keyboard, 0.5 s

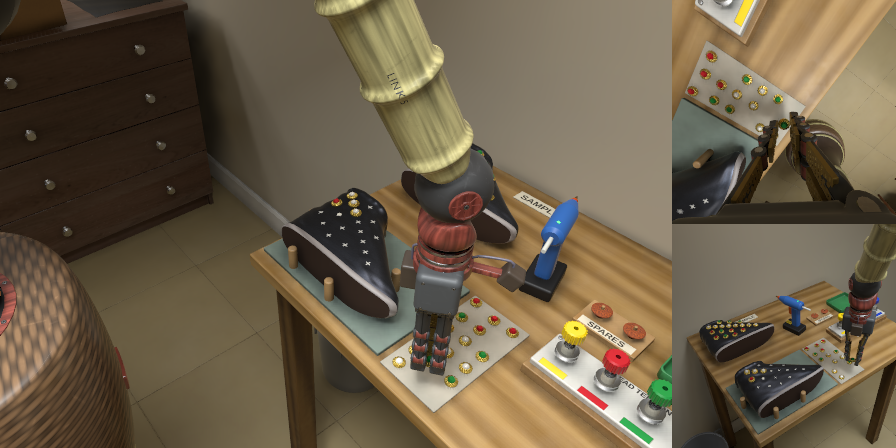R 128 622 495, 1 100 0, -26 0 -97, 19. Camera 694, 0 63 78, 100 0 0

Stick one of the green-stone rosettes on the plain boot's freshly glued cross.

> a47 r64 w106 e8 l1 x4
